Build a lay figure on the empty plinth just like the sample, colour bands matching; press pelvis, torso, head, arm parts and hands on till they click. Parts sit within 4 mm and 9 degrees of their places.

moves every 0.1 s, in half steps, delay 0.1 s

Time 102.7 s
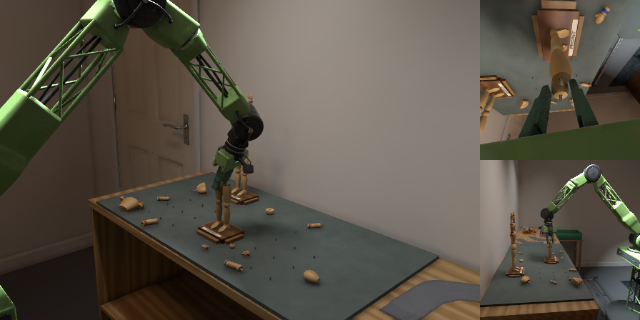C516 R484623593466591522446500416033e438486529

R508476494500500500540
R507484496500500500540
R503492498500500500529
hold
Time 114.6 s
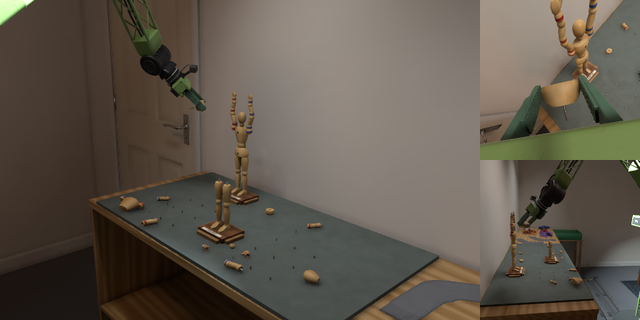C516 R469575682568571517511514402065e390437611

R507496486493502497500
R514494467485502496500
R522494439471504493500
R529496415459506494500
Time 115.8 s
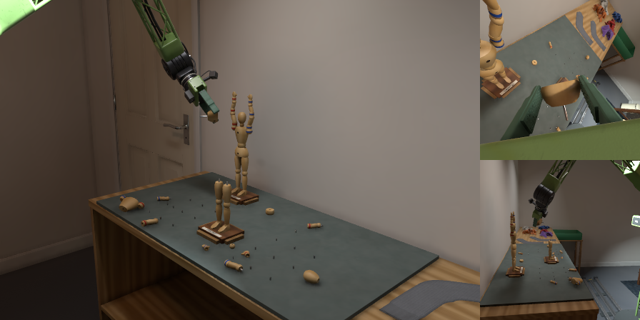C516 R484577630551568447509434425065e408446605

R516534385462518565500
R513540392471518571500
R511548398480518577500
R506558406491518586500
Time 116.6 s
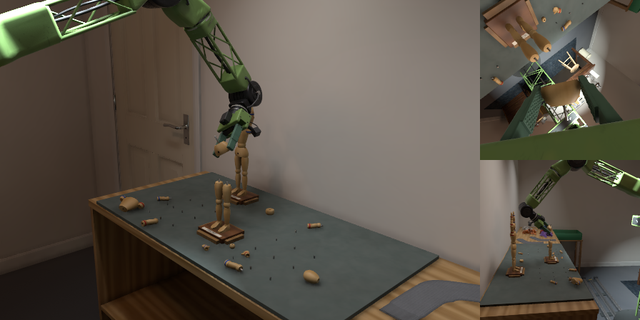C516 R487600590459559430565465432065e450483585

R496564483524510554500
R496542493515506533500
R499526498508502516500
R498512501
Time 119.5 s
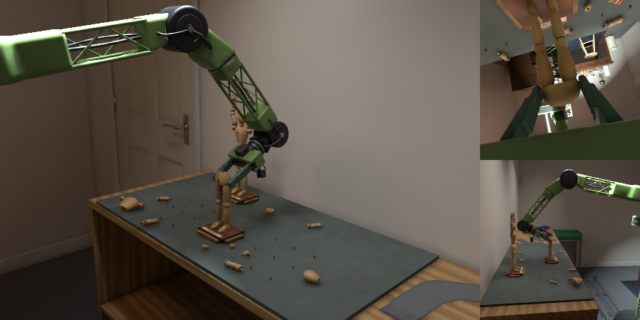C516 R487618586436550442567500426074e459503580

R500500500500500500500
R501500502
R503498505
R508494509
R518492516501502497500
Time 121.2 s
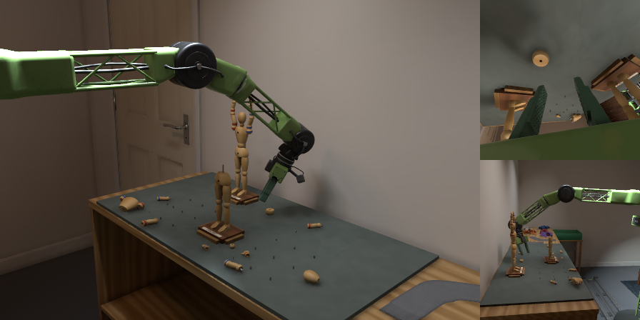C516 R523649627457590506479496402050e466530574

R516524513505516494500
R506512505
hold
hold
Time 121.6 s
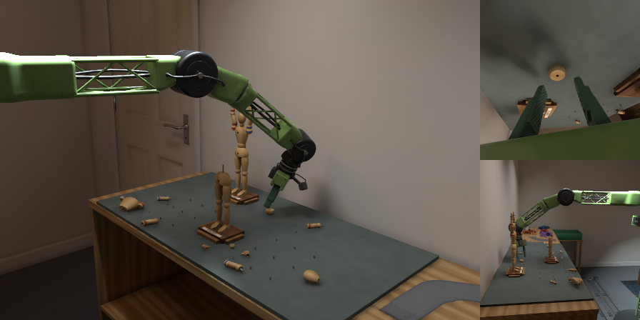C516 R526653629461591513469500405050e466532574

hold
hold
hold
R498500501
hold
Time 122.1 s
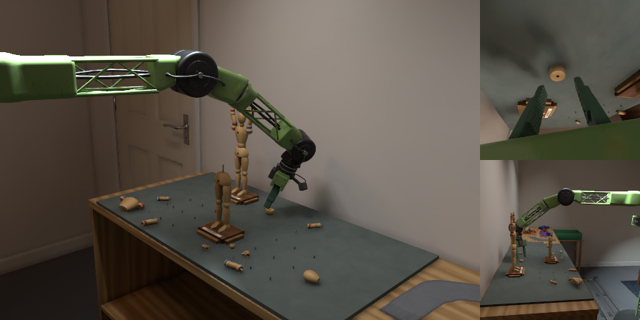C516 R526653629461591513469500405050e466532574

hold
hold
R500512500
R500524500500500500489
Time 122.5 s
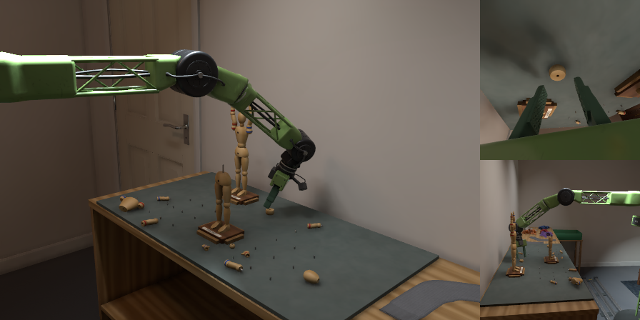C516 R526654630461591513469500405050e466533574

R498536501
R500536500
R500526500
R500516500499502498461
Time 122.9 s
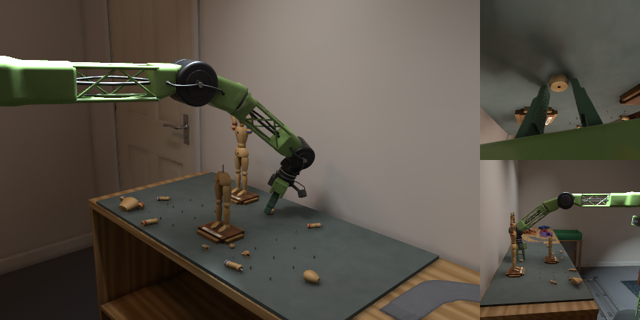C516 R526661630461591513469500405039e466540574

hold
R500500500500500500500
hold
hold
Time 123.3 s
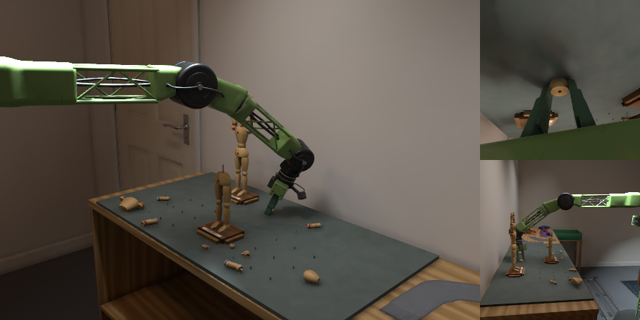C516 R526662630461591513468500405029e466540574

R500492500
R500482500
R498464497
R493446493
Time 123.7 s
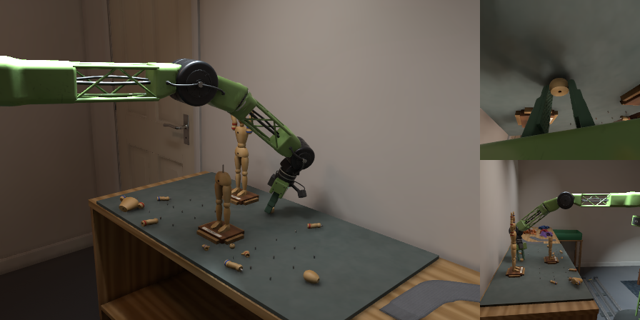C516 R526658629462591513468500405028e466536574

R485422486500498500500
R477408477
R466400465
R458400456
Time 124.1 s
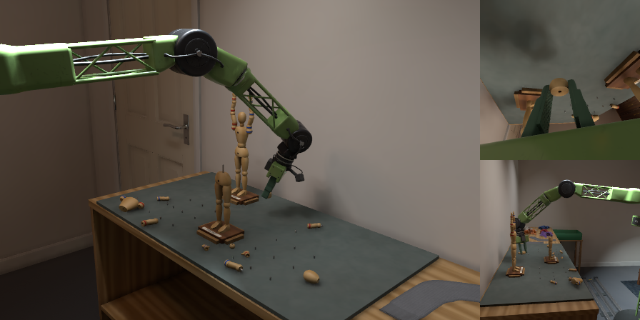C516 R521639624462592513469501405028e465510572

R450400452501498502500
R445402448
R442404443
R438408438
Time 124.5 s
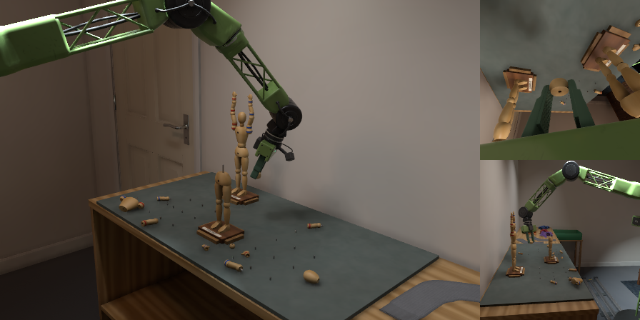C516 R509618613462591514470502405028e461480566

R436414435500500500500
R435422433
R432438432498500501500
R435458436
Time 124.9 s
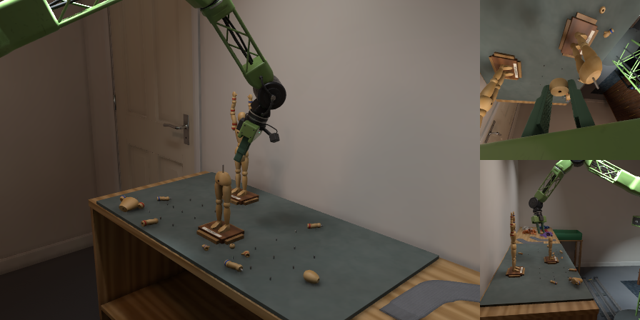C516 R495602599463592514469502405028e453455557

R444484446497500502500
R459502458
R476514475
R489514491
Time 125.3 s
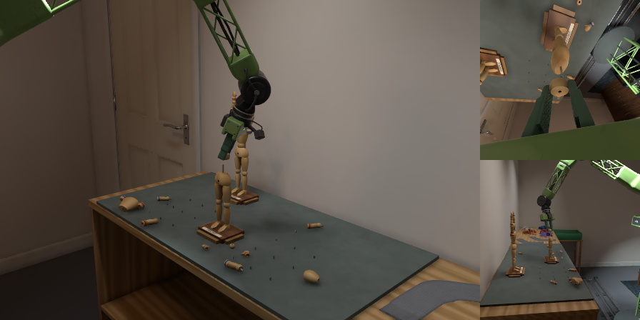C516 R486601590462592513469501405028e451448553

R496508498498500501500
hold
hold
R500502500
R500504500
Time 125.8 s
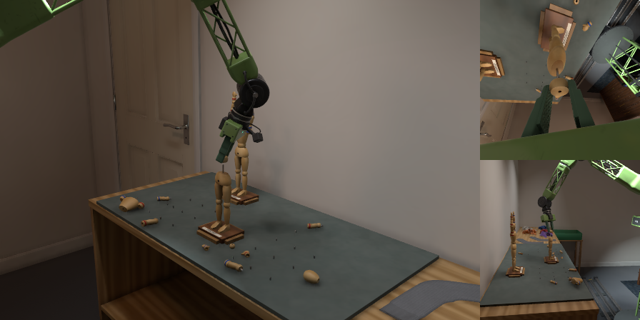C516 R486602589461591512469500405028e451449553

R500508500
R500510500
R500512500
R500510500
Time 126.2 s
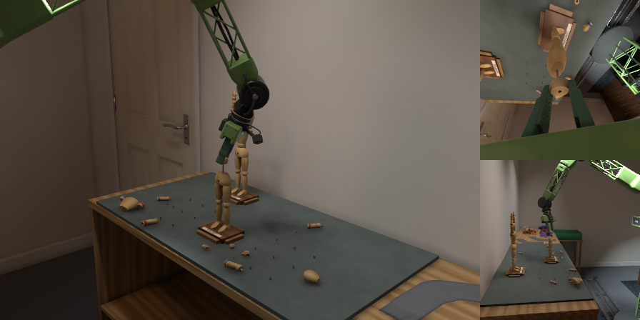C516 R486604589461591512469500405028e452450554

R500510500
R500510500
R500510500
R500510500
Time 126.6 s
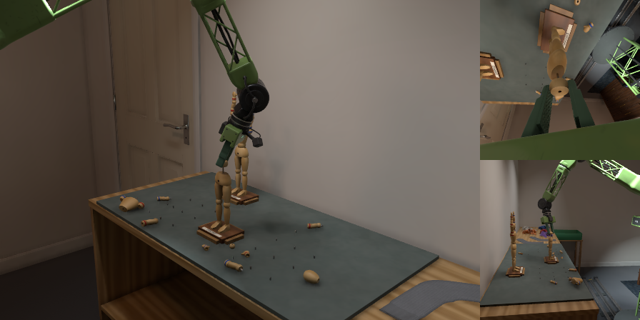C516 R486606589461591512469500405028e453452554

R500510500
R500512500
R500512500
R500510500
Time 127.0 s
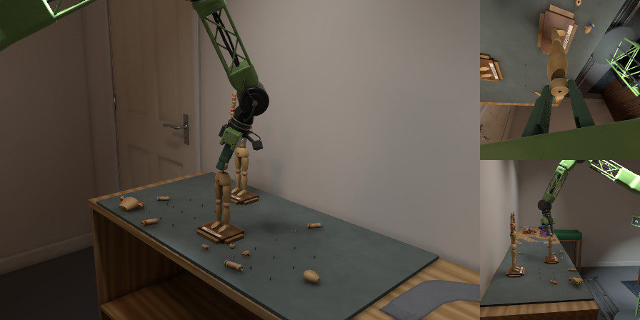C516 R486608589461591512469500405028e454454555

R500510500
R500510500
R500510500
hold
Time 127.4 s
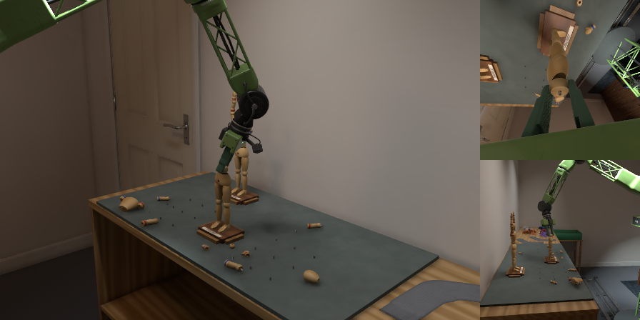C516 R486611589461591512469500405028e454455555

hold
hold
R500500500500500500510
hold
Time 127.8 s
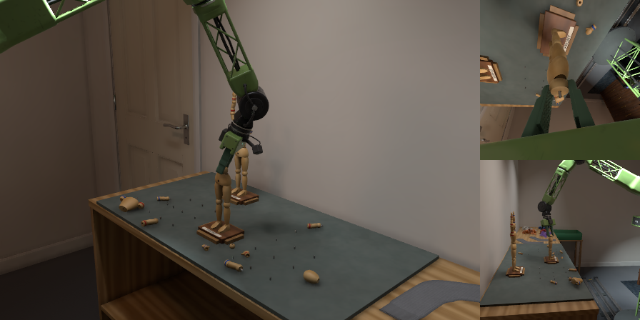C516 R486611589461591512469500405028e454455555

hold
hold
hold
R502494499
R503488501
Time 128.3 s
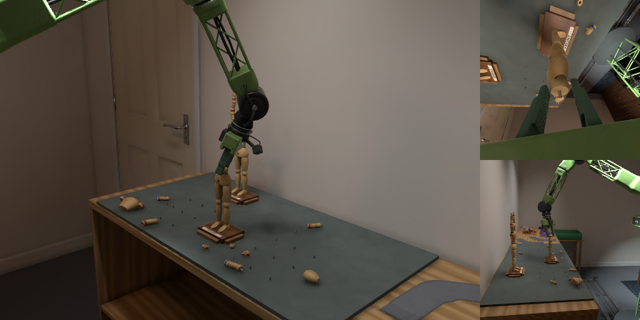C516 R486611589461591512469500405038e454455555

R495486506496506501500
R479488512489516502500
R455498526482528505500
R431512537475538505500
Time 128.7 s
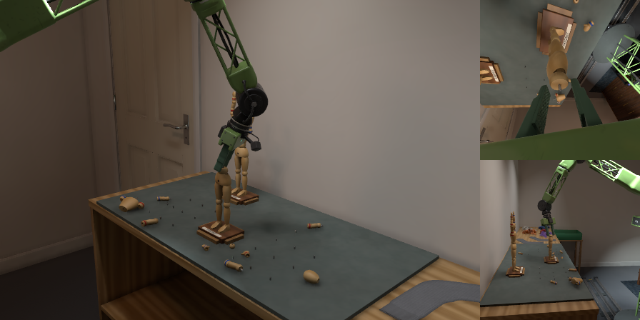C516 R483608591461592511461494408038e451453558

R409526547469544504500
R398536552465550502540
R395540555462552501540
R395542555464552500540
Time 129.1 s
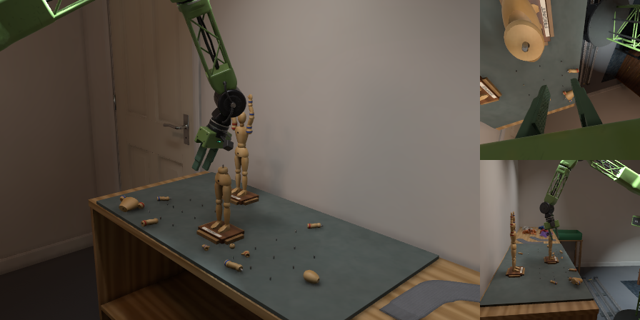C516 R463615601461592502433473431043e442454574

R395544555466552496500
R395544552467550494500
R396544554467550491500
R395544555469550490500
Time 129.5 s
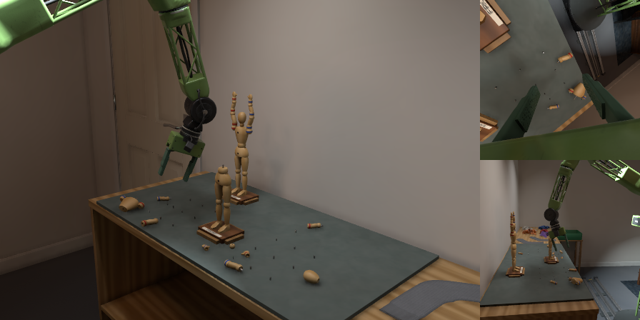C516 R440624613463593493412463469079e431458593

R395544555469550487500
R397546555473550485500
R402546555476548482500
R406546550479546483500
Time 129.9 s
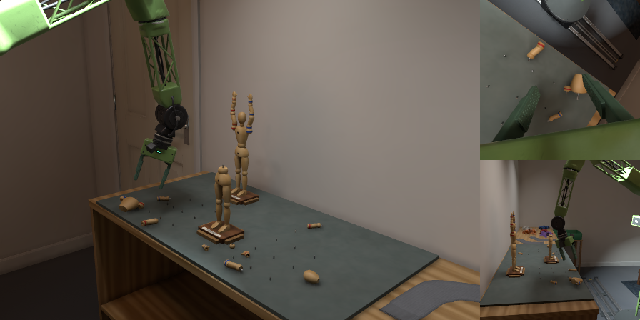C516 R418634625469594485405470512079e415464612

R420544542483540485500
R439540532488532489500
R462528519493520493500
R480518509498510497500
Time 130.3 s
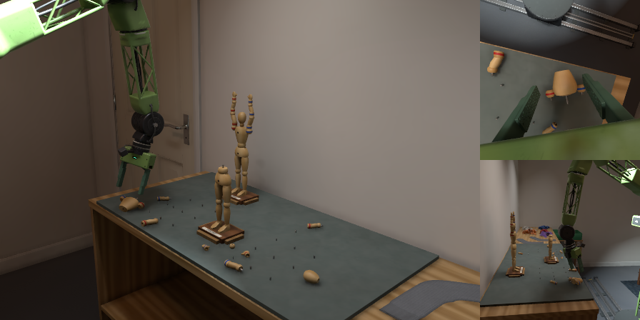C516 R402643633474595481410483540079e403471624

hold
R500502500500500500500
hold
hold
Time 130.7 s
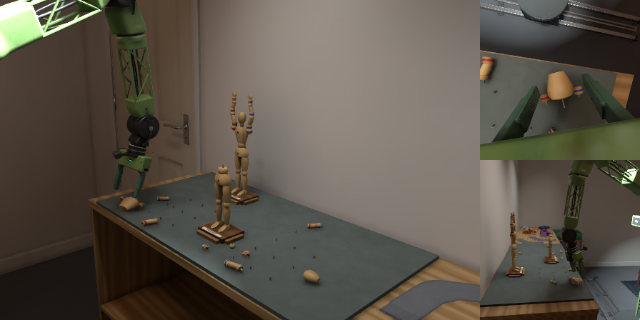C516 R400645634474595482411484542079e403472624

R500508500
R500520500
R498540501
R497552499500498500489
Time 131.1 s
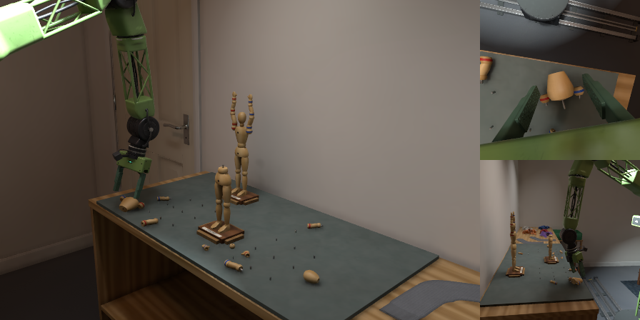C516 R400648634474595482411484542079e404476626

R499552498
R500542500
R500526500
R500514500502500499460
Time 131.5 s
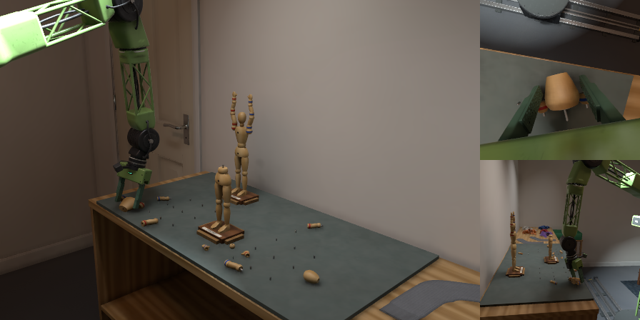C516 R400658634474595481410484541068e405484628

R500506500502500499460
R500502500500500500460
R500500500500500500490
R500500500500500500490
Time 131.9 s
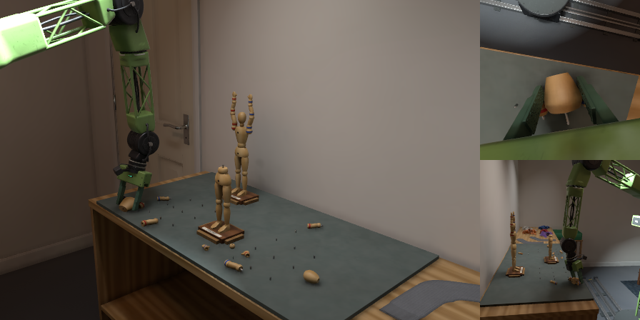C516 R400659634475595482410484541059e405485628

R500494500500500500490
R500486500501498502500
R497470499502488506500
R493454497502478511500
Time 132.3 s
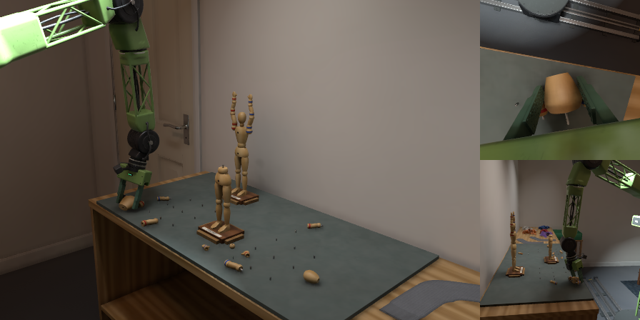C516 R400656634474595481409482538059e405482627

R487438499502464518500
R484426498504450524500
R482418498507436532500
R478414496509428538500
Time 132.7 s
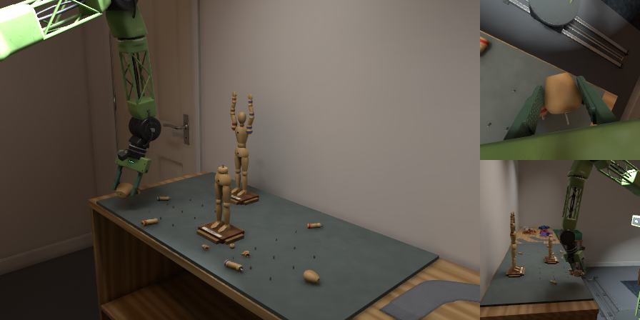C516 R397640633466590474406466503059e402471625

R477412494508426540500
R475412495509428542500
R478412496511430545500
R479414495511432548500
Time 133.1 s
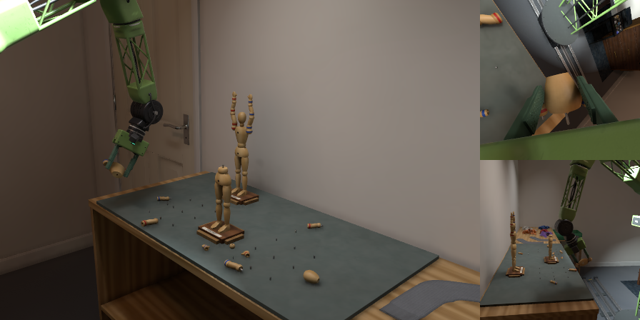C516 R391621632457581460433442453059e397462623

R482424495509440542500
R483436497508452536500
R486456497505466528500
R493474500502478518500
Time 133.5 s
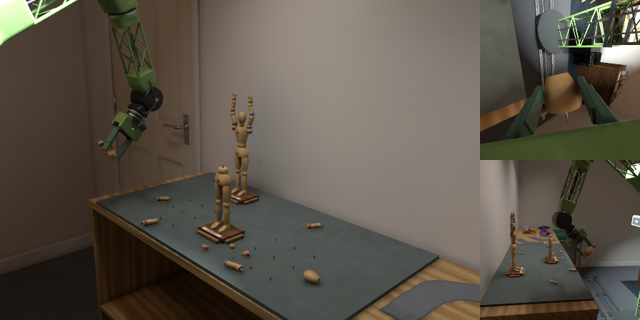C516 R388608631454572448472433431059e393457623

R497488499501490509500
hold
hold
R500500500
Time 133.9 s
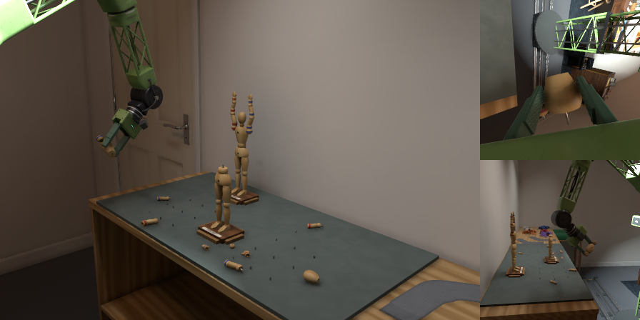C516 R388606631453570447478432430059e393457623

B500499499
B500492492
B500479479
B501465464
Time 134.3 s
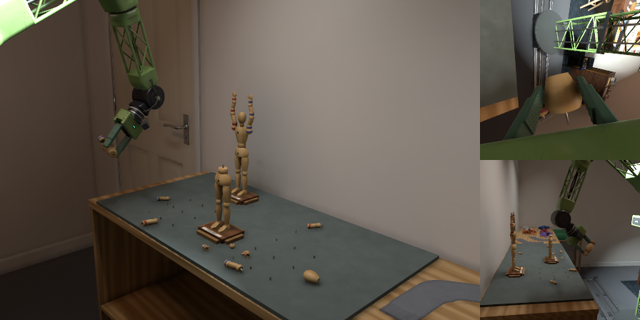C516 R394606627452570447476432431059e399457618

B502453453
B503447447
B505446445
B507449448
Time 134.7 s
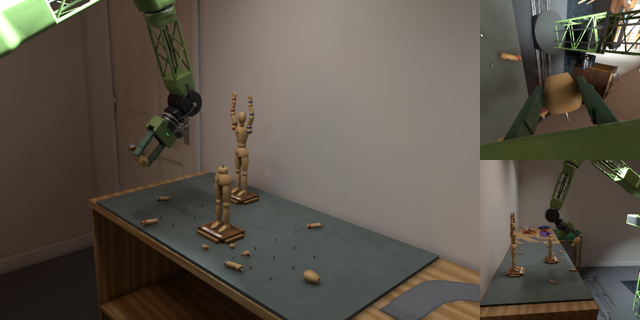C516 R431606595444571456466432435059e434457585

B508457456
B507470468
B504484482
hold
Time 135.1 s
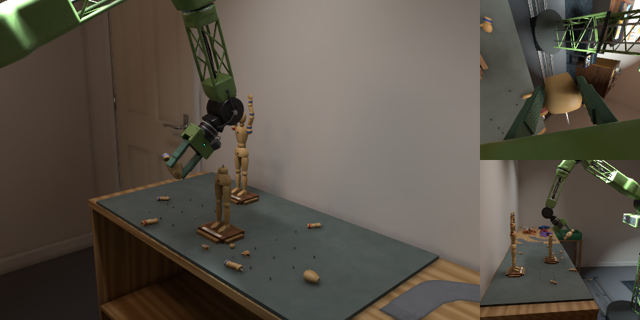C516 R454606572440570462459432439059e456457562

hold
hold
hold
hold
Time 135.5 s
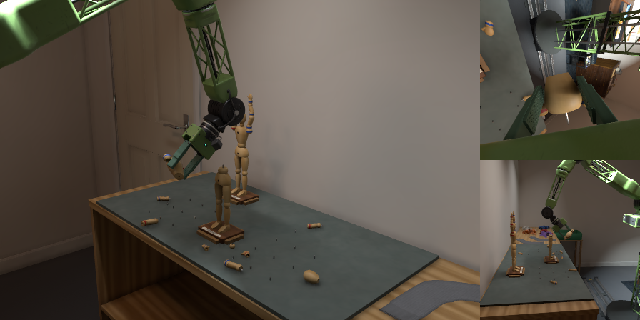C516 R453606573440571462459432439059e456457563

hold
hold
R507496503503494505500
R516492506508484512500
